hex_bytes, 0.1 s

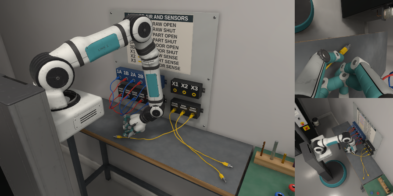R -148 719 984, -70 68 19, 5 -22 97, 21, tips 0 -14 145, -14 4 120, 15 22 108, -9 12 147, 20 7 92. Base. Camera 1646, -2 46 89, 100 4 0

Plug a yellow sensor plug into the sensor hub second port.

7F68018507DD802801DE0800800800800800800800800800800800800800800800800800800
